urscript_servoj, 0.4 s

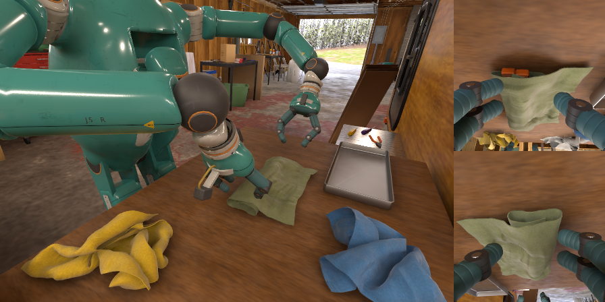R joints 55 57 -50 94 99 -67 -143, 470 -143 875, -1 57 -82, -100 -1 0, 51, tips 0 -34 145, 12 34 146, -12 34 146. L joints 81 68 -91 94 -53 45 21, 473 179 874, 0 -57 -82, 100 1 0, 47, tips 0 32 144, 12 -32 146, -12 -33 146. Torso joints 483. Base. Camera 655 -511 1138, -47 78 -41, 85 53 3
servoj([0.9660, 0.9935, -0.8690, 1.6429, 1.7224, -1.1624, -2.4991]) # right
rq_move(151) # right
set_thumb([0.000, -0.034, 0.145]) # right
set_index([0.012, 0.034, 0.146]) # right
set_middle([-0.012, 0.034, 0.146]) # right
servoj([1.4102, 1.1919, -1.5949, 1.6336, -0.9169, 0.7924, 0.3629]) # left
rq_move(159) # left
set_thumb([0.000, 0.032, 0.144]) # left
set_index([0.012, -0.032, 0.146]) # left
set_middle([-0.012, -0.033, 0.146]) # left
set_torso([0.483])
set_base([0.000, 0.000, 0.0000])

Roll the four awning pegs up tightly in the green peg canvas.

servoj([1.1484, 0.8731, -0.9929, 1.6094, 1.5498, -1.2806, -2.2808]) # right
rq_move(174) # right
set_thumb([0.000, -0.028, 0.145]) # right
set_index([0.012, 0.028, 0.146]) # right
set_middle([-0.012, 0.028, 0.146]) # right
servoj([1.6104, 1.0461, -1.7366, 1.6332, -1.1302, 0.8278, 0.6937]) # left
rq_move(179) # left
set_thumb([0.000, 0.028, 0.145]) # left
set_index([0.012, -0.027, 0.147]) # left
set_middle([-0.012, -0.027, 0.147]) # left
